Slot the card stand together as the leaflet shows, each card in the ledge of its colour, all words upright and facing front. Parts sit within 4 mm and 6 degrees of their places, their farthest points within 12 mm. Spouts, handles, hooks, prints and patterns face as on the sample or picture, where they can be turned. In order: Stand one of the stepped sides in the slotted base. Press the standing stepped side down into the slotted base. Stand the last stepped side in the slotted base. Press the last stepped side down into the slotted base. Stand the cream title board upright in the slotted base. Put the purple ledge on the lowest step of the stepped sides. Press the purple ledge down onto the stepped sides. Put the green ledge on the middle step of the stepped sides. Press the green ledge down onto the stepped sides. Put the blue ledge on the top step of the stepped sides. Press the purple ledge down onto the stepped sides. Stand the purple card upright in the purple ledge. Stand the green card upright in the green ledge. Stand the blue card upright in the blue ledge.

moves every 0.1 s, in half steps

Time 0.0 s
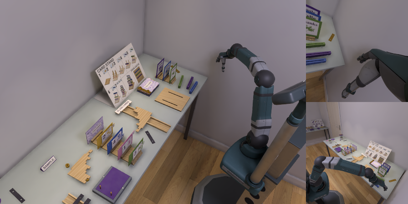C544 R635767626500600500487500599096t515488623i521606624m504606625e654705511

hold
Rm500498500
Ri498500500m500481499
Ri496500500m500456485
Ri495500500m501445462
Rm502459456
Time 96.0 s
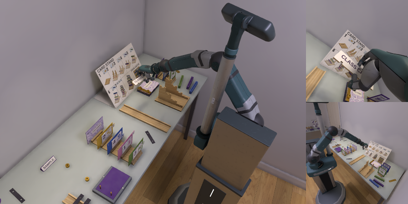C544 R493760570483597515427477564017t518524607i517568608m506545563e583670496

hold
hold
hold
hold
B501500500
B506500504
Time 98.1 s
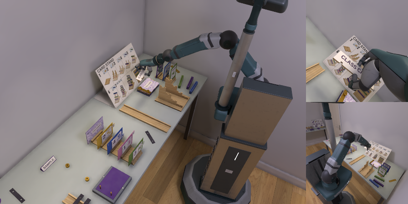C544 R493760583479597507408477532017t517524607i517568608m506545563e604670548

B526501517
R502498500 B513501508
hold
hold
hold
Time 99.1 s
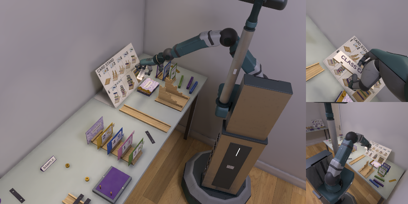C544 R493760584478597507407477529017t517524607i517568608m506545563e606669553

R594530533508510524500
R594530533510510524500
R590532532510510522500
R589532536511512520500
R589530536511512520500
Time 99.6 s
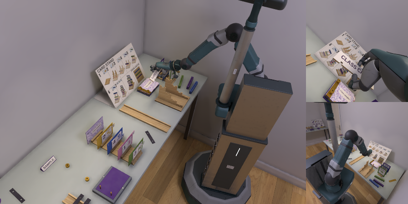C544 R518768594459589519418455535017t517524607i517568608m506545563e614664556

R589530534511512520500
R584530531511512520500
R572528529509512518500
R551532523508508514500
R529536517505506507500
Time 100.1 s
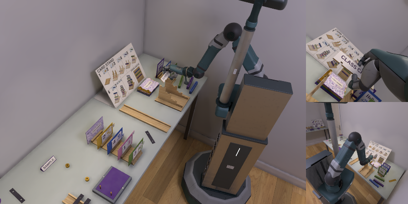C544 R537775601447580530430439538017t517524607i517568608m506545563e612668563

R510536512
R501530508
R497520504
hold
R500500500
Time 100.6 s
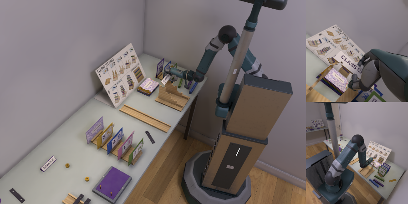C544 R537782603447579532431438538017t517524607i517568608m506545563e608673566

hold
hold
hold
R498512502500500502500
R493524503
R491534505498500502500
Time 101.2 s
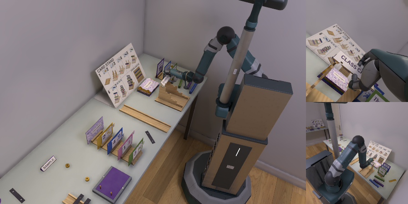C544 R537784603447578532432438538017t517524607i517568608m506545563e607675567

R491530505498502502500
R495524503498500502500
R498516502
R498510500
R500506500500500500500
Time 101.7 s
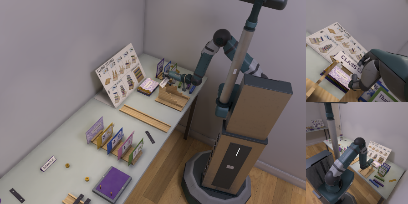C544 R535790604446578531432438539017t517524607i517568608m506545563e603680569

R500504500
hold
hold
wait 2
Rt500504498i501494498
Rt500502499i500498499
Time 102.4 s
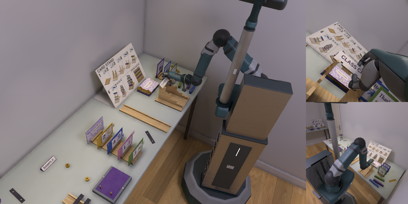C544 R535790604446578531432438539017t517524607i517568608m506545563e603681569

Rt500499500i500501500
Rt500496501i500503500
Rt499494502i499504500
Rt497492500i499508499m500499505
Rt499496499i499506499m500498507
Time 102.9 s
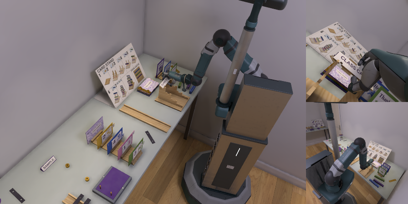C544 R535790604446578531432438539028t515517608i516575608m506544566e603681569

Rm500498507
Rm500500506
Rm500501504
Rm500501503
hold
hold
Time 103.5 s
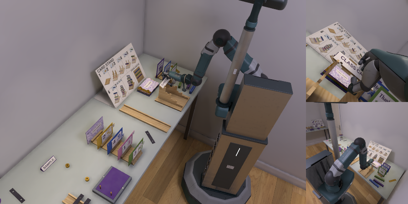C544 R535790604446578531432438539029t516516607i516577607m506544574e603681569

hold
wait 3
R514478492
R527454484
R534440480
R532444481
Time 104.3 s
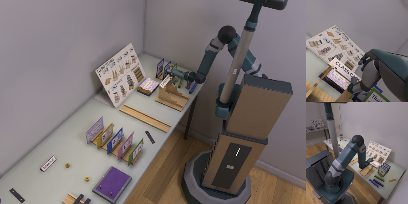C544 R540783601446578531432438539029t516516607i516577607m506544574e608674567

R520466489
R507488495
hold
hold
Ri500500501
Rt501499503i500503506m500500504
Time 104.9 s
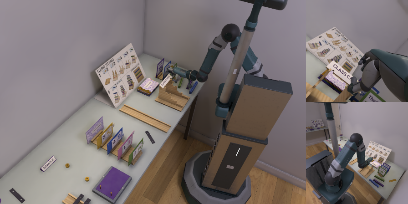C544 R542779600446578531432438539029t516516607i516577607m506544574e611669564

Rt504492512i500512514m499503521
Rt500482516i502522515m498525542
Rt497475512i504523509m498548543
Rt498481505i505514503m499557527
Rt500489500m500534510
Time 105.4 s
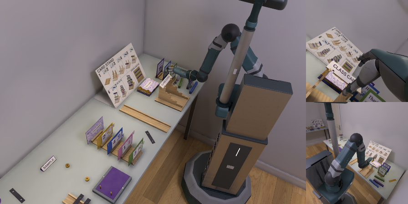C544 R542779600446578531432438539090t515491624i519605624m504587625e611670565

Rt500496499m500519501
Ri501500500
Rm500505499
R500498500498500498500t500505501i500495501m500495499
R491496505489500482500t500512502i500488501m500489500
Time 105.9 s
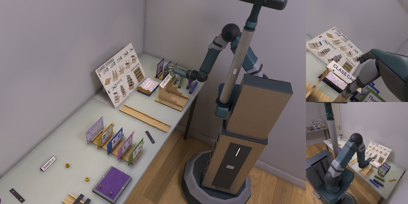C544 R542779600446579530432438540096t515489623i521603625m504604625e611669564

R482492511478500464500t500514501m500488500
R478490512472500452500t500513500i500493499m500488500
R478490512472500450500t500510500i500493499m500488500
R478492510472500450500t500512500i500490500m500488500
R478492512471500448500t500512500i500489500m500488500
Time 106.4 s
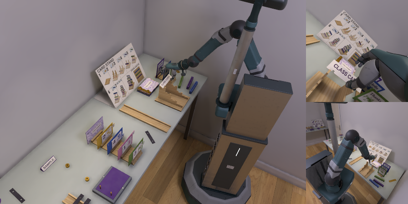C544 R537777602484598508415482549058t516511625i521584626m504583625e619662560

R479494513471500448500t500510500i500489500m500488500
R479496513472500450500t500509500i500489500m500488500
R478496512472500450500t500509500i500489500m500495500
R478498512472498450500t500503500i500494500m500495500
R478498512472498450500t500504500i500496500
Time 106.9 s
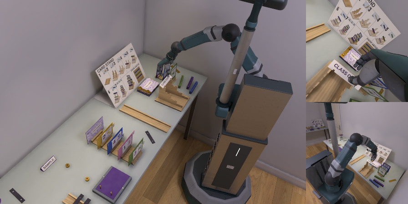C544 R533776604528595484418532547032t516522625i521569626m504570625e611669564

R478500510472500450500t500502499i500497499
R478498510472500450500t500507498i500495498m500497499
R480500511474500453500t500502500i501500500m500500499
R484512509478500462500i500502501m500501500
R489524506483500471500
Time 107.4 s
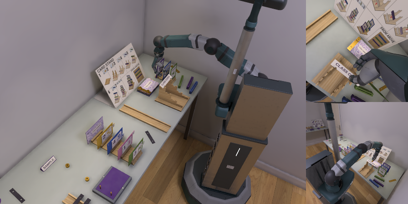C544 R529776606559573466436568536026t515526624i521567625m504568625e594698574

R495532503489500482500
R498532502
R500520500
hold
hold
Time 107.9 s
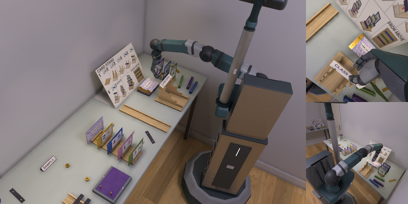C544 R529782606565567463442574533028t515526624i521568626m504568625e590712576

hold
hold
R511508496t500502500i500497500
R520518489t500507499i500495499m500498500
R524520488t500503499i500497499m500499500
R521518487500502500500t500507498i500495498m500497499
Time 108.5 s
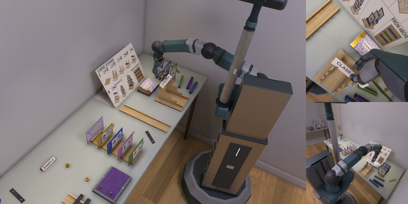C544 R532785605565567463442574533021t515530624i521564625m504567625e592706575

R516516491t500498500i500501500m500498500
R514512492i500502501
R509508495
R504502499t500498501
hold
hold
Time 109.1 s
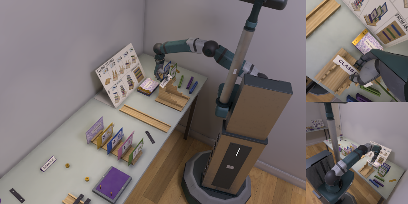C544 R535788603564567463442574534022t515528624i521566625m504565625e593702575

Rt500505500i500495500m500495500
hold
Rt500505500i500494500m500495500
Rt500504500i500494500m500495500
Rt500504500i500494500m500495500
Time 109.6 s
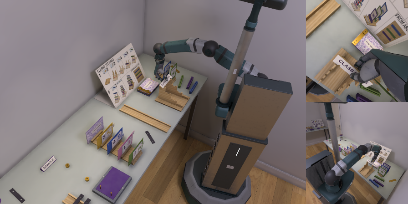C544 R535788603564567463442574534009t515534624i521558626m504558625e593702575

Rt500504500i500494500m500495500
Rt500504500i500494500m500495500
Ri500495500m500495500
Rt500504498i500496498m500499499
Rt501512496i499492496m500498498
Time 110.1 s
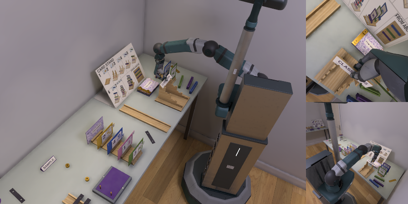C544 R535788603564567463442574534003t515535625i521552626m504554625e593702575

Rt502518493i499489495m500496497
Rt502520493i499490495
Rt502520492i499491495
hold
Rt502519493
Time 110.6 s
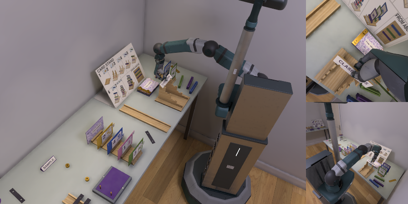C544 R535788603564567463442574534001t515538624i520554626m504554625e593702575

Rt502517494i500488494
hold
hold
R500494500
R500488500
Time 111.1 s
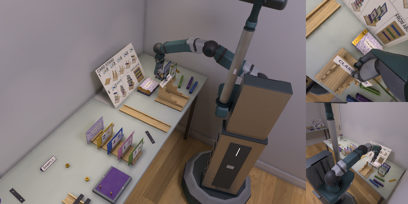C544 R535787603564567463442574534001t515538624i522553625m504555625e593702575

R500480500
R500472500
R500466500
R500464500
R502472500
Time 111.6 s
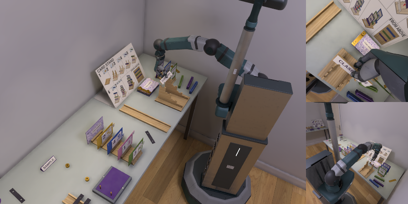C544 R535780603564567463442574534001t515538624i522553625m504555625e594699574

R502484500
hold
R500496500
Rm501494497
hold
hold
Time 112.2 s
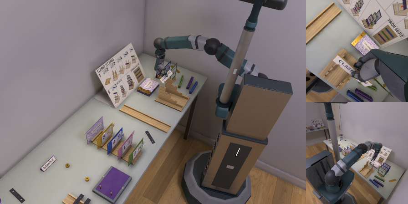C544 R535778603564567463442574534001t515538624i522553625m504554625e594698574

R514492490505498509500
R530484481511498520500
R541476475516498527500
R543478475516498527500
R538482478516498527500
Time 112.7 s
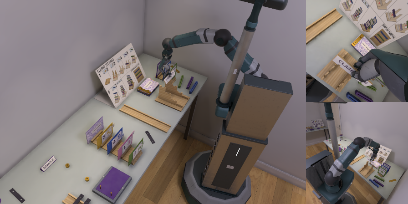C544 R540775600555578469432563538001t515538624i522553625m504554625e605677568

R536484480514498525500
R527488484509500516500
hold
Rt503517494
hold
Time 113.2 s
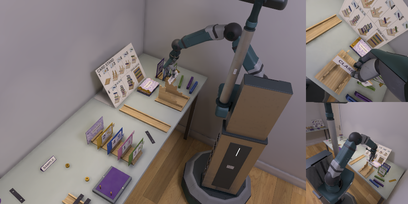C544 R546773597543587476424549542001t515538624i522553625m504554625e613667563

B499500499
B491500492
B480500481
B473501474
B477500478
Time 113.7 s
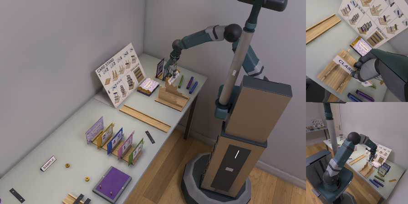C544 R547773596543587474426550545001t516538624i522553625m504554625e613667559

hold
hold
hold
hold
hold
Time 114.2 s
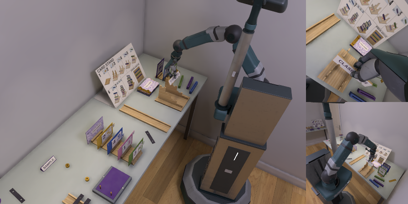C544 R548773595542587473427550547001t516538624i522553625m504554625e613667557

hold
hold
R518522489508500512500
R537544476516498525500
R548554468521498530500
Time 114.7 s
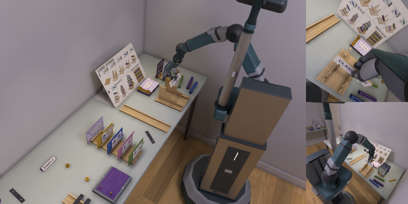C544 R551778593535591478423541549001t516538624i522553625m504554625e616664555

R548554468521498532500
R546556470521498530500
R546556470521496530500
R548554470521496530500
R546556470521498530500
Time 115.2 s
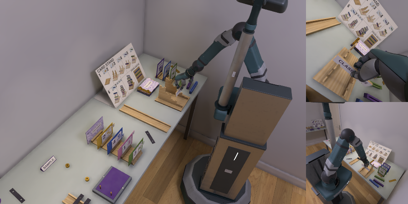C544 R561791586512599495415513551001t516538624i522553625m504554625e620660552

R537554474517498527500
R528550481515498521500
R516544491508500512500
R507536497
R500522500
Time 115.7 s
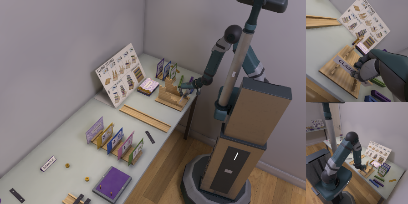C544 R568804582494600507414492551001t516538624i522553625m504554625e612668557

hold
hold
hold
Rt504517493i498487494
hold
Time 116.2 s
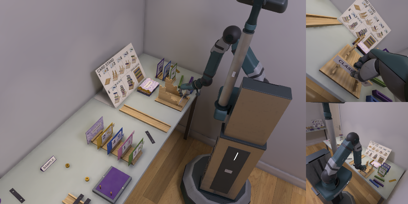C544 R568805582494600507414492551001t516538624i523553625m505554625e611669558

hold
R502510502500500498500
R502518502499500496500
R502518500
R502512500
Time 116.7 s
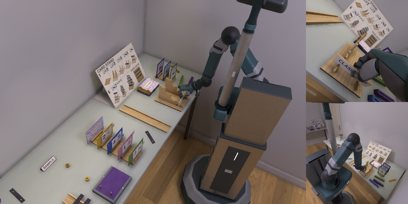C544 R568808582496600506414494551001t517538624i523553625m505554625e610671559

R500508500
R500508500
R500510500
R500510500
R500512500
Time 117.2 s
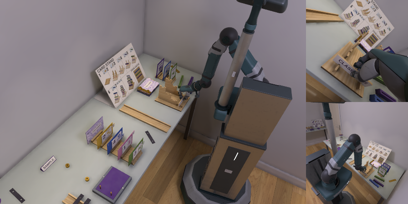C544 R568811582496600506414494551001t517538624i523553625m505554625e608673560

R500512500
R500512500
R502512500
R502512500
R500512500
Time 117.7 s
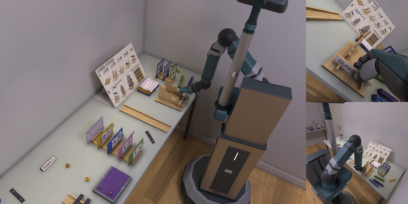C544 R568813582496600506414494551001t517538624i523553625m505554625e607675561

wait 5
R502502500t501509497i498493498m500497499
R502500500t500499500i500499500m500499500
Rt500498500i500502500m500502500
Rt500496500i501504500m500504500
Rt500492500i500510500m500509500
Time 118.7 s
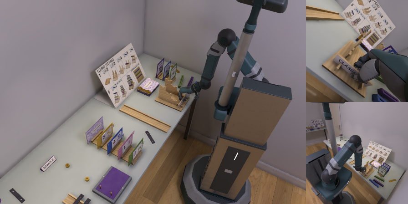C544 R568814582496600506414494551007t517534624i523556625m504557625e606675561

Rt499493500i499510499m500509500
R500496500t499496500i499507499m500506500
R500494500i499502500
R500484498
R500476498
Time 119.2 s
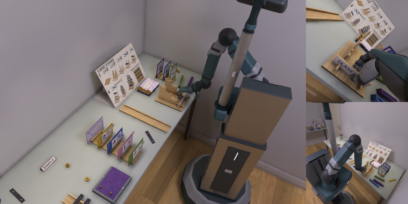C544 R568811582496600506414494551021t516529624i522564625m504565625e607674560

R500466500i499500500
R500460500t499500500
R500464500
R500476500
R500488500
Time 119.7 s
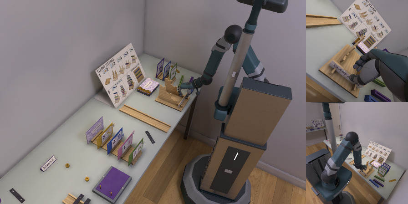C544 R568804582496600506414494551021t515529624i521564625m504565625e613667557

R500496500
hold
hold
hold
R472474519498502500500
R447450537496502497500
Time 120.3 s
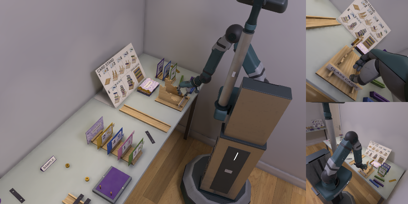C544 R565800584496600505415494552021t515529624i521564625m504565625e614666556

R433436547494504497500
R433438545494504497500
R437440544494504497500
R444450539
R458470531498502500500
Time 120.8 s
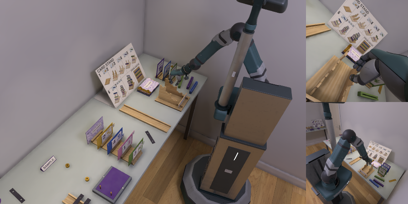C544 R550787594499600501416499554021t515529624i521565625m504565625e619662554

R470494523498502500500
R483516515498502500500
R493528507
R500522502
hold
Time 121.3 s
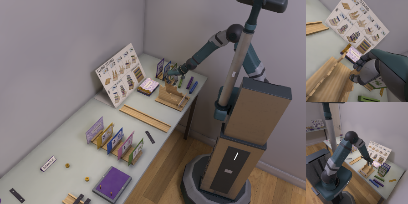C544 R546790597500600500417500555021t515529624i521565625m504565625e615665556

hold
hold
R505498505500502500500
R508498510500504500500
R510500512
R508500512500502500500
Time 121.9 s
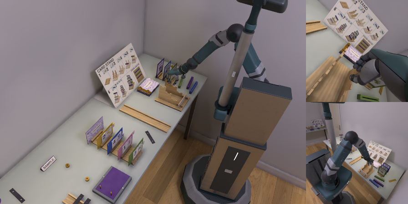C544 R547790599500600500417500557021t515529624i521565625m504565625e616665557

R506500511500502500500
R506500511500502500500
R505500507500502500500
hold
R499496496
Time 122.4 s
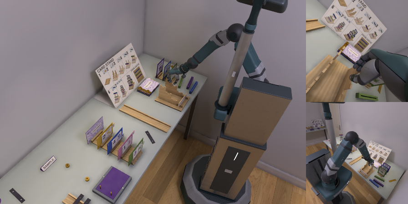C544 R548790601500600500418500558021t515529624i521565625m504565625e616665558

R495492491500498500500
R495476491
R497462493
R499454496
R500458498
